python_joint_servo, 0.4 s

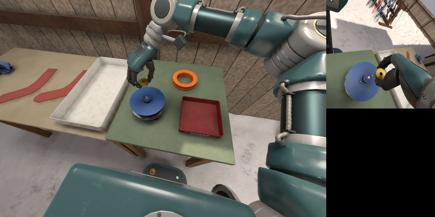R joints 104 13 -92 89 135 -71 -61, 412 150 1046, 1 1 -100, -66 75 0, 29, tips 14 27 124, 24 69 125, 6 72 126, -10 42 56, -22 41 51. Torso joints 651. Base. Camera 121 13 1357, 51 11 -85, 20 -98 0
arm.servo_j([1.814, 0.231, -1.614, 1.545, 2.357, -1.233, -1.072])
arm.gripper.move(0.029)
arm.move_thumb(0.014, 0.027, 0.124)
arm.move_index(0.024, 0.069, 0.125)
arm.move_middle(0.006, 0.072, 0.126)
arm.move_ring(-0.010, 0.042, 0.056)
arm.move_little(-0.022, 0.041, 0.051)
torso.move(0.651)
base.move(0.000, 0.000, 0.000)

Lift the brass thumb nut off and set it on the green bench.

arm.servo_j([1.809, 0.233, -1.626, 1.551, 2.355, -1.221, -1.079])
arm.gripper.move(0.014)
arm.move_thumb(0.015, 0.048, 0.117)
arm.move_index(0.023, 0.059, 0.123)
arm.move_middle(0.006, 0.058, 0.121)
arm.move_little(-0.022, 0.042, 0.051)
torso.move(0.677)
